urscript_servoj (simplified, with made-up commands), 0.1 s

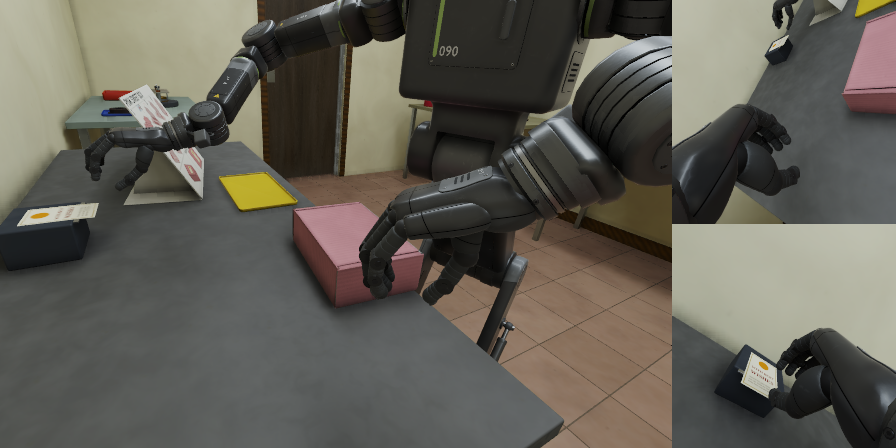R joints 45 73 -79 97 -24 -46 116, 525 -481 917, 55 -21 -81, 76 -28 59, 26, tips 15 26 124, 21 67 125, 4 68 125, -13 68 122, -27 70 109. L joints 72 55 -89 104 98 -38 -31, 443 134 948, 5 -13 -99, -35 93 -14, 30, tips 15 -24 124, 21 -70 125, 4 -69 125, -12 -70 122, -27 -72 109. Torso joints 372. Base. Camera 709 257 1143, -69 -58 -43, -66 75 5
right: servoj([0.7855, 1.2664, -1.3836, 1.6931, -0.4153, -0.8074, 2.0222])
right: rq_move(185)
right: set_thumb([0.015, 0.026, 0.124])
right: set_index([0.021, 0.067, 0.125])
right: set_middle([0.004, 0.068, 0.125])
right: set_ring([-0.013, 0.068, 0.122])
right: set_little([-0.027, 0.070, 0.109])
left: servoj([1.2561, 0.9524, -1.5556, 1.8138, 1.7127, -0.6583, -0.5439])
left: rq_move(176)
left: set_thumb([0.015, -0.024, 0.124])
left: set_index([0.021, -0.070, 0.125])
left: set_middle([0.004, -0.069, 0.125])
left: set_ring([-0.012, -0.070, 0.122])
left: set_little([-0.027, -0.072, 0.109])
set_torso([0.372])
set_base([0.000, 0.000, 0.0000])

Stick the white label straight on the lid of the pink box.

right: servoj([0.7394, 1.2457, -1.3775, 1.6628, -0.5364, -0.8381, 2.1175])
right: rq_move(186)
left: rq_move(177)
left: set_thumb([0.015, -0.025, 0.124])
left: set_middle([0.004, -0.068, 0.125])
